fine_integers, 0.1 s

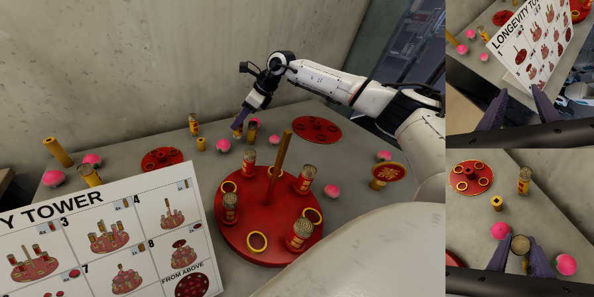R 600 -392 107, 39 25 -89, 56 -83 1, 35. L 326 359 228, 29 -50 -82, -86 -50 0, 52. Base. Head -32 42. Camera 141 -44 494, 63 -39 -67, -53 -85 0
59978,-39218,10689,-28032,-8685,-6878,3499,32576,35924,22822,23726,-13663,7548,5181,0,0,0,-5581,7315

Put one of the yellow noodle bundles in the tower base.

55013,-39081,11695,-27946,-8686,-6750,34,32567,35929,22824,23739,-13668,7549,5181,-2,3,1,-5568,7317
